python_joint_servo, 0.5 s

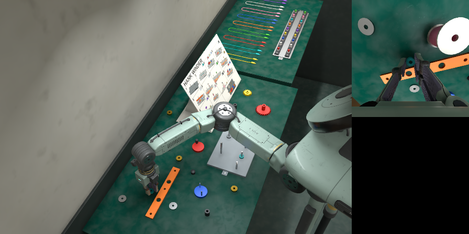R joints 4 98 -89 86 97 -91 -102, 667 365 38, 1 0 -100, 8 -100 0, 19. Torso joints 602. Base. Camera -70 807 1361, 53 -44 -73, -69 -72 -6
arm.servo_j([0.063, 1.706, -1.556, 1.501, 1.698, -1.595, -1.781])
arm.gripper.move(0.019)
torso.move(0.602)
base.move(0.000, 0.000, 0.000)

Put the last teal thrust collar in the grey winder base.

arm.servo_j([0.366, 1.747, -1.482, 1.900, 1.770, -1.596, -1.384])
arm.gripper.move(0.000)
